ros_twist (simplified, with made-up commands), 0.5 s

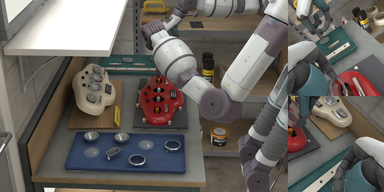R 464 -391 119, 0 0 -100, 91 42 0, 0, tips 24 48 133, 28 65 135, 9 54 86. L 497 -161 110, 1 1 -100, -1 100 1, 33, tips 22 -21 153, 22 -93 154, 9 -56 79. Base. Camera 451 1592 925, 6 -88 -48, -100 -6 -1

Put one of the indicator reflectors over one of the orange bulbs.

right_twist: {linear: {x: 0.000, y: 0.000, z: 0.000}, angular: {x: 0.00, y: 0.00, z: 0.00}}
right_gripper: {position: 0.000}
right_thumb: {thumb_x: 0.000, thumb_y: 0.000, thumb_z: 0.000}
right_index: {index_x: 0.000, index_y: 0.000, index_z: 0.000}
right_middle: {middle_x: 0.000, middle_y: 0.000, middle_z: 0.000}
left_twist: {linear: {x: 0.001, y: -0.016, z: -0.024}, angular: {x: 0.00, y: 0.01, z: -0.01}}
left_gripper: {position: 0.018}
left_thumb: {thumb_x: 0.000, thumb_y: 0.000, thumb_z: 0.000}
left_index: {index_x: 0.000, index_y: 0.000, index_z: 0.000}
left_middle: {middle_x: 0.000, middle_y: 0.000, middle_z: 0.000}
cmd_vel: {linear: {x: 0.000, y: 0.000}, angular: {z: 0.000}}
